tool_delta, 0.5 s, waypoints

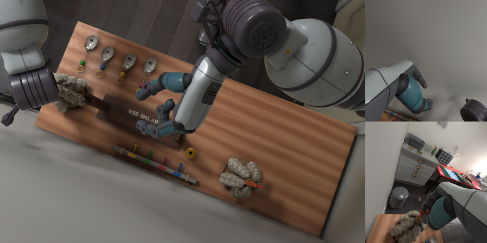R -408 892 189, -1 100 -3, -66 1 75, 1, tips 21 47 152, 34 67 154, 8 69 153. L -75 616 69, -81 59 -4, -4 1 100, 20, tips 22 -30 154, 23 -87 155, 9 -54 93. Base. Camera 1166, 0 100 8, 100 0 0

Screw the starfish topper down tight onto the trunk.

R501501518499498527499t505534484i496484493m499484493 L501498504500500500499t500500500i500501500m500500500 B500499500
